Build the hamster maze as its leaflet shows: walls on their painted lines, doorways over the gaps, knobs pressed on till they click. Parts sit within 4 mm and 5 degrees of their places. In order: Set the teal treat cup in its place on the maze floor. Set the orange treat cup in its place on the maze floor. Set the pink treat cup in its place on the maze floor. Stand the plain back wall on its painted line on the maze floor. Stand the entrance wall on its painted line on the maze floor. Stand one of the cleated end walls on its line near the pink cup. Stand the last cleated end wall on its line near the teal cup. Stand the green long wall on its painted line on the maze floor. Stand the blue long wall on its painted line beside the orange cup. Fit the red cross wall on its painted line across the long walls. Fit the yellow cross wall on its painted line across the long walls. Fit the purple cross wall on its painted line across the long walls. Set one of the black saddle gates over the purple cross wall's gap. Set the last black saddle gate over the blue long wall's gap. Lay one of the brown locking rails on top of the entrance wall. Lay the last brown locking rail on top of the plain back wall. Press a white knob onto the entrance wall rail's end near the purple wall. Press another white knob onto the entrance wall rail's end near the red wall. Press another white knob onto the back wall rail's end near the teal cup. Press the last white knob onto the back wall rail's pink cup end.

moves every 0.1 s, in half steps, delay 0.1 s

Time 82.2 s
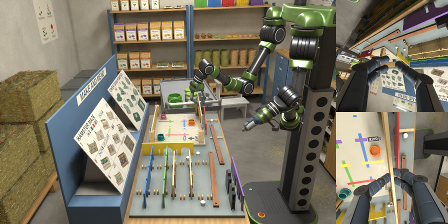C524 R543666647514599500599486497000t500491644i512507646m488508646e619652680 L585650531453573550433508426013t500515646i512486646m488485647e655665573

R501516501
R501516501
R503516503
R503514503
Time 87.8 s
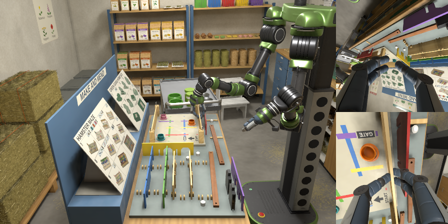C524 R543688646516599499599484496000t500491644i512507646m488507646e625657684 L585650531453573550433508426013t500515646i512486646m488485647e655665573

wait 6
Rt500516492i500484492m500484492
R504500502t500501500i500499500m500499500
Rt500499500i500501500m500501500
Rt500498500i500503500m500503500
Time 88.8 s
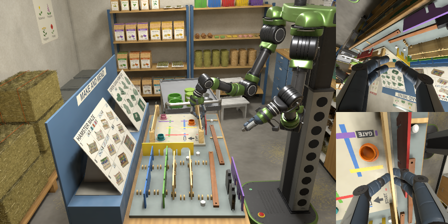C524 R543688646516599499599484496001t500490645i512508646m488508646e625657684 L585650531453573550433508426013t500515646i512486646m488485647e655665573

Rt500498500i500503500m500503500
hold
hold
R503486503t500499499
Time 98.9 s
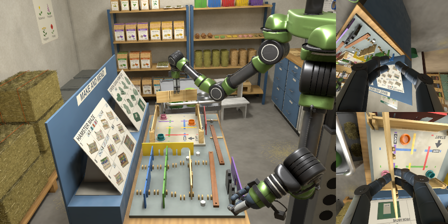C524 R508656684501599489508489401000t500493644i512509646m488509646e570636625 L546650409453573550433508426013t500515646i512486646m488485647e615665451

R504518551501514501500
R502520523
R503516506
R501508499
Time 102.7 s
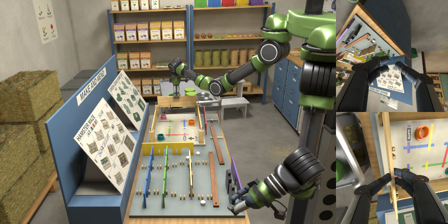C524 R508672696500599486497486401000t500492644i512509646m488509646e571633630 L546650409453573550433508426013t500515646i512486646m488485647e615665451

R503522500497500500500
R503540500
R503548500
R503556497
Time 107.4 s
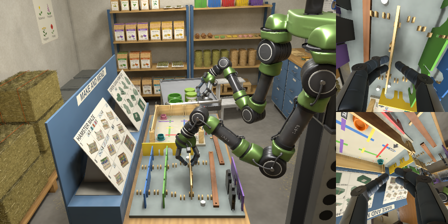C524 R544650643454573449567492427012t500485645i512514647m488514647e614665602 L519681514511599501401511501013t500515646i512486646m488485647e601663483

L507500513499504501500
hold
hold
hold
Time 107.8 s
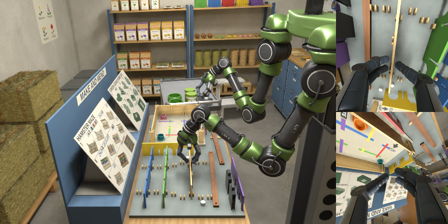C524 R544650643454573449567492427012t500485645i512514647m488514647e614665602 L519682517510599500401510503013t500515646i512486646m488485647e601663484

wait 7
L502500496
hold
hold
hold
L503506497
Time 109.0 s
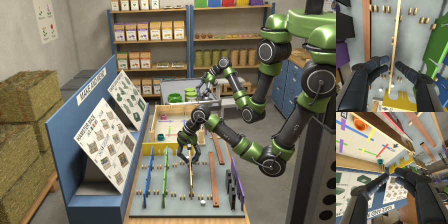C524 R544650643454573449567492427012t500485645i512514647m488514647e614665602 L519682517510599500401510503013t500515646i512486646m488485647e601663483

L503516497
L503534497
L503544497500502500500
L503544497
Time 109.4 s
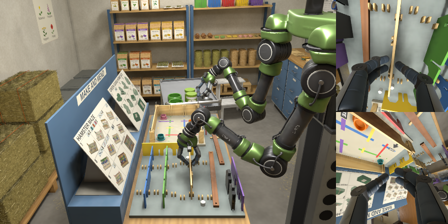C524 R544650643454573449567492427012t500485645i512514647m488514647e614665602 L519686517510599500401510503013t500515646i512486646m488485647e602664483

L501532499
L501518499
hold
hold
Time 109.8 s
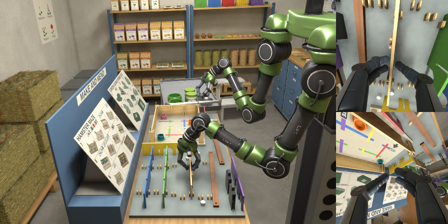C524 R544650643454573449567492427012t500485645i512514647m488514647e614665602 L519691517510599500401510504013t500515646i512486646m488485647e604665482

hold
L503500497t500496500i500504500m500504500
Lt500495500i500505500m500505500
L501500499t500495500m500505500
L501500499t500495500i500505500m500506500
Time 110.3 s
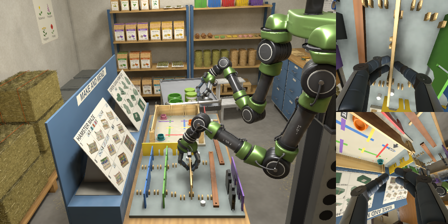C524 R544650643454573449567492427012t500485645i512514647m488514647e614665602 L520691517510599500401510504006t500512646i512489647m488489647e605665482

Lt500499500i500505500m500506500
Lt500493497i500505498m500505498
Lt500480489i500515493m500515492
L501498499t500468478i500524486m500524485
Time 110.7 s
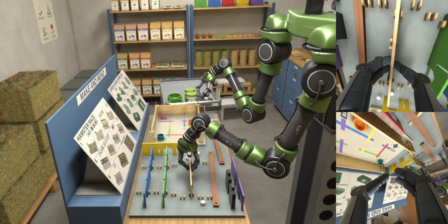C524 R544650643454573449567492427012t500485645i512514647m488514647e614665602 L519691517510599500401510504002t500511646i512491647m488491647e604665482

L501488499t500466475i500527484m500527483
L501472499t500467477i500527484m500528484
L503444497
L501420499t500468478m500528484
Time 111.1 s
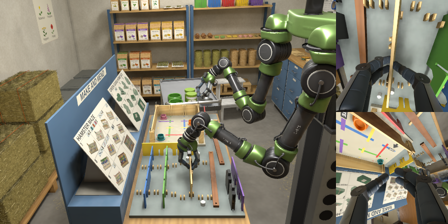C524 R544650643454573449567492427012t500485645i512514647m488514647e614665602 L520689517511599499401511504000t500508644i512492646m488492646e604664482

L501400499
L501392499
L501392499
L503400497
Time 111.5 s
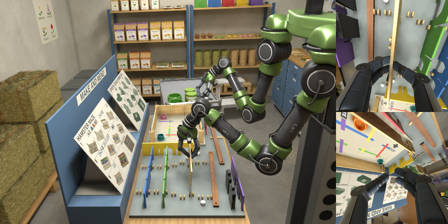C524 R544650643454573449567492427012t500485645i512514647m488514647e614665602 L519672517510599500401510504000t500508644i512492646m488492646e598662485

L503422497
L503446497
L503472497
hold
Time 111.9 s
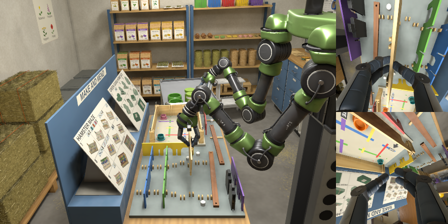C524 R544650643454573449567492427012t500485645i512514647m488514647e614665602 L520659517510599500401510504000t500508644i512492646m488492646e590659489

L503496497t500469479i500528483m500528483
hold
hold
B499498500
B498493500
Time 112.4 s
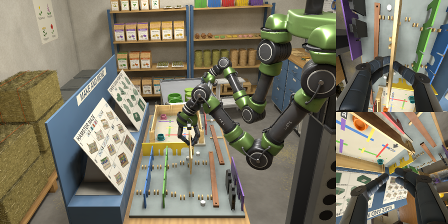C524 R544650643454573449567492427012t500485645i512514647m488514647e614665602 L520658517510599500401510504000t500508644i512492646m488492646e590659489

B496486500
B493479500
B490472500
B489465500
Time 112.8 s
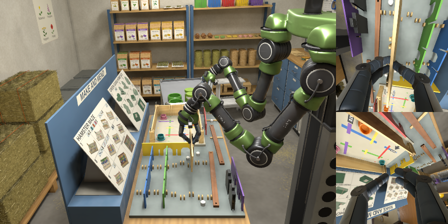C524 R546650649454573450567492426012t500485645i512514647m488514647e616665607 L522659523510599500401510504000t500508644i512492646m488492646e591659494

B487459500
R501500501 B485454500
B483450500
B482445500
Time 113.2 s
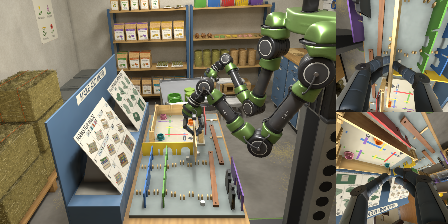C524 R553650670454573449567492427012t500485645i512514647m488514647e623665630 L528659544510599500401510504000t500508644i512492646m488492646e599659517

B481441500
B480439500
L501498501 B479437500
B479435500
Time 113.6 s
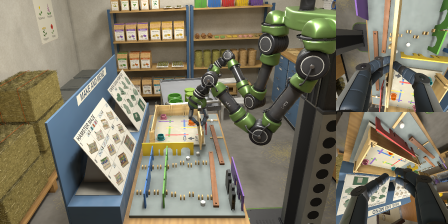C524 R560650693454573449567492427012t500485645i512514647m488514647e629665649 L536658567510599500401510504000t500508644i512492646m488492646e605659536

B479435500
B479436500
B479437500
B480439500
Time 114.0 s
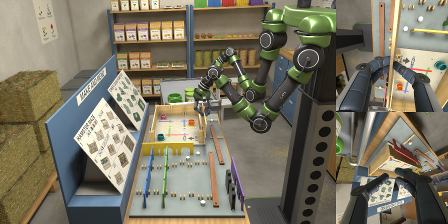C524 R569650721454573449567491427012t500485645i512514647m488514647e638665677 L544658595510599499401510504000t500508644i512492646m488492646e614659564

B481443500
B483447500
B484451500
B485455500
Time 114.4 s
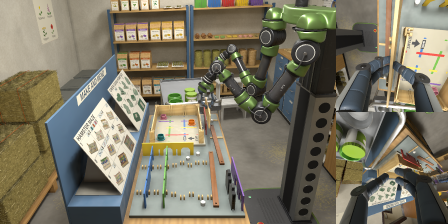C524 R578650748454573449567491427012t500485645i512514647m488514647e648665707 L553658622510599499401510504000t500508644i512492646m488492646e623659594

B487461500
Lt500469480i500529482m500529483 B490467500
B492474500
B494481500
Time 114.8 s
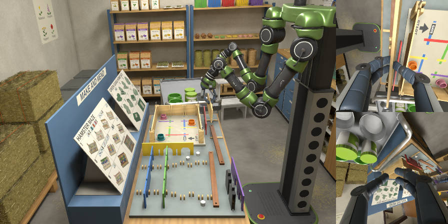C524 R582650763454573449567491427012t500485645i512514647m488514647e652665722 L558658637510599499401510504000t500508644i512492646m488492646e628659609

B496489500
B498495500
hold
hold
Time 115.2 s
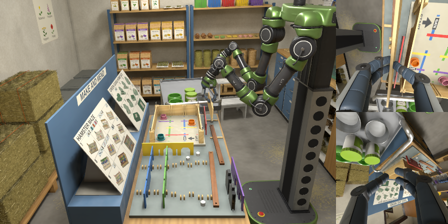C524 R583650766454573449567491427012t500485645i512514647m488514647e653665725 L559658640510599499401510504000t500508644i512492646m488492646e629659612

hold
hold
L496488496500494500500
L486480485500486500500
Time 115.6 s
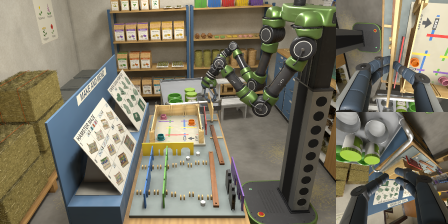C524 R583650766454573449567492427012t500485645i512514647m488514647e653665725 L559658640510599500401510504000t500508644i512492646m488492646e629659612

L468480472500472500500
L452486460500458500500
R502498496 L436492450500446500500
L427496443501438501500
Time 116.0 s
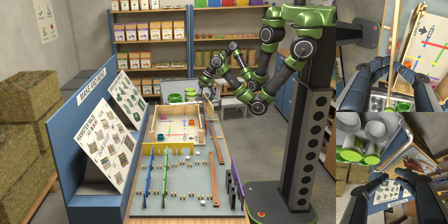C524 R583650766454573449567492427012t500485645i512514647m488514647e653665725 L552656635511599502402511485000t500508644i512492646m488492646e624656612

L424498440500434503500
L423498438499430501500t500470481m500529482
L421496437499430501500
L420496438499430501500
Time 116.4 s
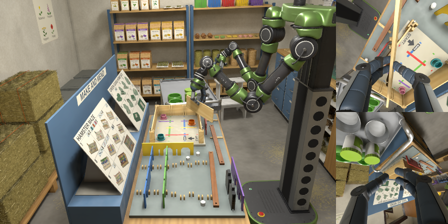C524 R583650766454573449567492427012t500485645i512514647m488514647e653665725 L537656623509599506419511443000t500508644i512492646m488492646e613650610

L420498438499432501500
L420498438499432501500
L421498437499432501500
L423496438500432503500
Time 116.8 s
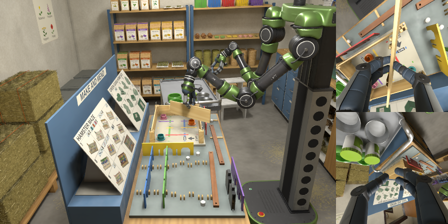C524 R583650766454573449567492427012t500485645i512514647m488514647e653665725 L524656614506599508445510417000t500508644i512492646m488492646e604644608

L425496441500434503500
L430498443499436501500
L442504453500448500500
L457512463500460500500
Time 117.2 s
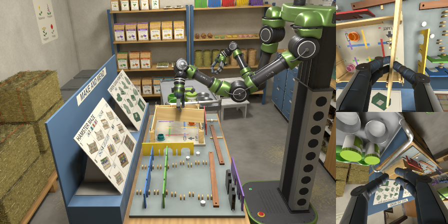C524 R583650766454573449567492427012t500485645i512514647m488514647e654665725 L510656604502600510482510402000t500508644i512492646m488492646e593632605

L477520478501476501500
L490522490
L499516496
L501508499499500501500
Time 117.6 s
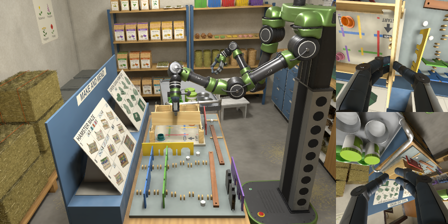C524 R583650765454573449567492427012t500485645i512514647m488514647e654665725 L505659600501599510497510401000t500508644i512492646m488492646e588627603

L501502499
Li500529481
hold
hold
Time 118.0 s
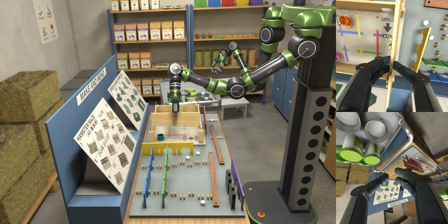C524 R583650766454573449567492427012t500485645i512514647m488514647e654665725 L505660600500600510497510401000t500508644i512492646m488492646e589627603

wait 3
L504502496503500500500
L504508496504500499500
L506516495507498499500
L506520495507498499500
L506520495
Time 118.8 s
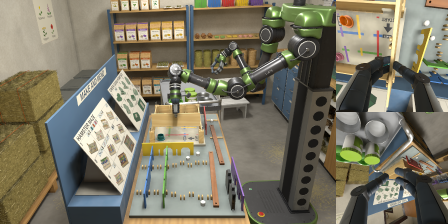C524 R583650766454573449567492427012t500485645i512514647m488514647e654665725 L505662600501599512497512401000t500508644i512492646m488492646e589627602

L504516496
L503516497501500499500
L503516497
L503516497
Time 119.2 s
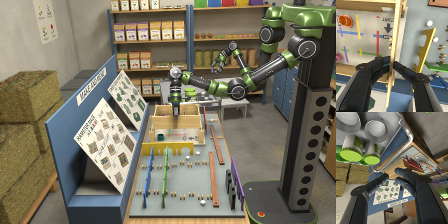C524 R583650765454573449567492427012t500485645i512514647m488514647e654665725 L506665600501599514497514401000t500508644i512492646m488492646e590628601

L503516497
L501516499t500470482
L501516499
L501516499
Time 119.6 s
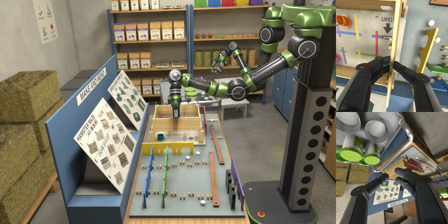C524 R583650766454573449567492427012t500485645i512514647m488514647e654665725 L506669599502599514498514401000t500508644i512492646m488492646e590629601

L504514499
L504508499
hold
hold
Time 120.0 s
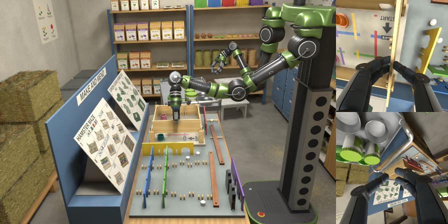C524 R583650766454573449567492427012t500485645i512514647m488514647e654665725 L506672600502599514497514401000t500508644i512492646m488492646e590630601

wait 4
L501510499500500503500
L501524499
L503540497
L503550497501500501500
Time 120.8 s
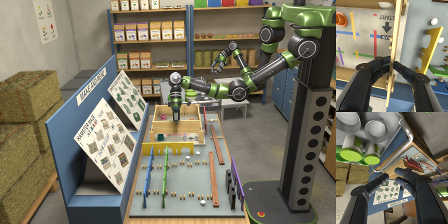C524 R583650766454573449567492427012t500485645i512514647m488514647e654665725 L506673600501599514497514401000t500508644i512492646m488492646e591630601

L503556497
L503556497
L503546497499500501500
L503536497496500501500
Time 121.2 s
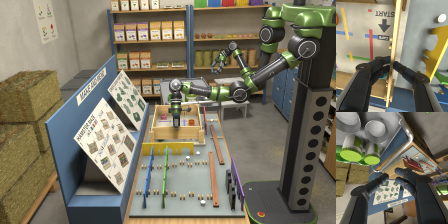C524 R583650766454573449567492427012t500485645i512514647m488514647e654665725 L506683599500599514497514401000t500508644i512492646m488492646e592632601

L501520499
L503512497
hold
hold
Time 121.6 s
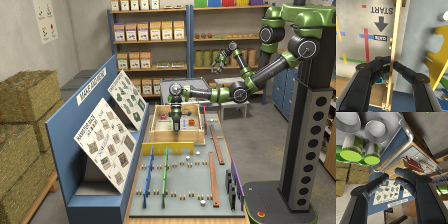C524 R583650766454573449567492427012t500485645i512514647m488514647e654665725 L506688599500599513497513401000t500508644i512492646m488492646e593632601

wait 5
Lt500484493i500516492m500516492
Lt500501500i500501500m500501500
L503498497t500501500i500499500m500499500
Lt500503500i500498500m500498500
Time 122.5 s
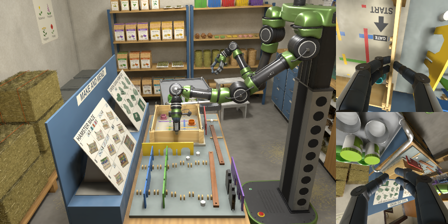C524 R583650766454573449567492427012t500485645i512514647m488514647e654665725 L506688599500599513497513401001t500509645i512492646m488491646e593632601

Lt500503499i500497499m500497499
hold
Lt500501500m500498500
R500498497 L501496499i500499500m500499500
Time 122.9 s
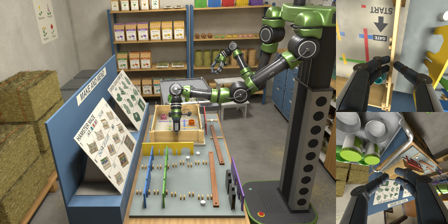C524 R583650766454573449567492427012t500485645i512514647m488514647e653665725 L506688599500599512497512401007t500513644i512488646m488488646e593633601

R490502493501498499500 L503484500t500501501i500498501m500498501
R474508486502494496500 L501468499t500502501
R444520473503488492500 L499438496500496503500
R416530458505484487500 L495412489503490506500m500499500
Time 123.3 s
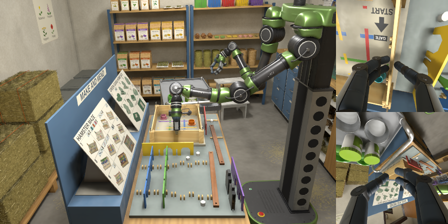C524 R581651765455573449568491427012t500485645i512514647m488514647e653665725 L506686599500599512497512401010t500514645i512487646m488487647e593632601

R393538439506480483500 L485392476508474514500t500501500i500499500
R381542420510476482500 L476388460513458526500
R381544403513474482500 L466402438519440535500
R386542393515474483500 L463424420523428542500
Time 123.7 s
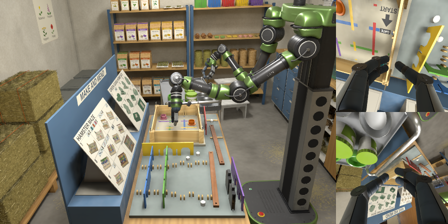C524 R564657755469579447575486436012t500485645i512514647m488514647e644663725 L503669596490598515509516402012t500515645i512486646m488486647e591631599

R395540382517474484500 L463454403526420545500
R403538374519472485500 L469478394526416545500
R413536367520472486500 L478494386526414545500
R422534362522472488500 L487500381524412543500
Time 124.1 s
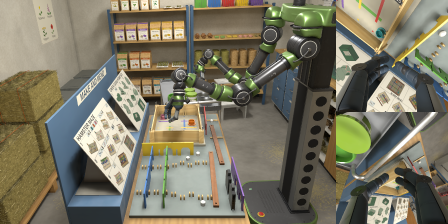C524 R543666733488587453585484449012t500485645i512514647m488514647e630660719 L495659578453587515549540423013t500515645i512486646m488486647e594634588

R433532357521472491500 L498502375526412542500
R442530351523472492500 L508502371527412540500
R452528347523472492500 L521500370529410539500
R461526345524470494500 L532500368530410538500
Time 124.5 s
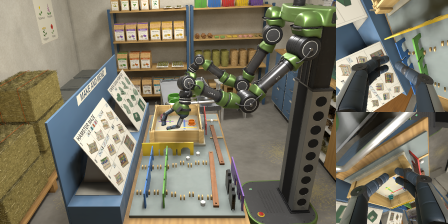C524 R532673707502593464591484463012t500485645i512514647m488514647e622657709 L494659555430571495567564464013t500515645i512486646m488486647e601641580

R474524341524470496500 L545500370529410536500
R483522340524470499500 L559502370530410535500
R493518339525470501500 L572500375532410533500
R502514342525470501500 L583498381533412532500
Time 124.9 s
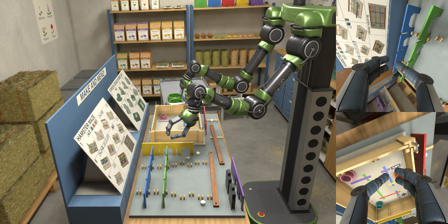C524 R527677683509597478596485476012t500485645i512514647m488514647e618655699 L500659534426559469560580507013t500515645i512486646m488486647e607645575

R510512353524470502500 L592498388536412532500
R515510370520474503500 L601498397536412532500
R516506403514480503500 L609498406537410531500
R513502435508488503500 L616496419539412529500
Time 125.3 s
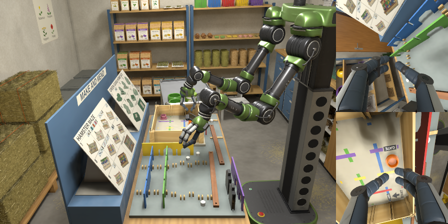C524 R528679656511599495599489492012t500485645i512514647m488514647e616652686 L516659513438555443528582550013t500515645i512486646m488486647e616650570

R508500471504494502500 L621496430542412530500
R505500490 L625494443543414528500
L626496456546414528500
L627496468549416528500
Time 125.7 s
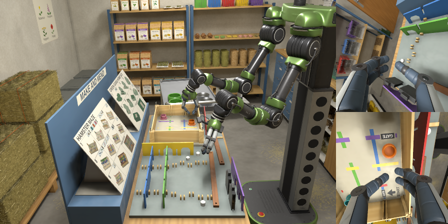C524 R530680648510599500599490497012t500485645i512514647m488514647e616651682 L540659498466563431474564572013t500515645i512486646m488486647e627655567

L624496482549418528500
L622496495552418528500
L616494509554420528500
L613496520557420529500
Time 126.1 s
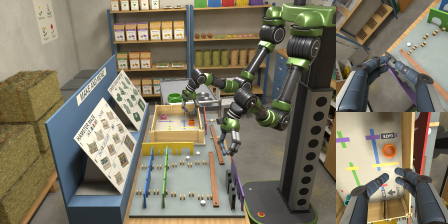C524 R530680648510599500599490497012t500485645i512514647m488514647e616651682 L562659495486579441430534562013t500515645i512486646m488486647e636658566

L605496533559422527500
L599496544560424529500
L589496556563428529500
L582496563563430529500
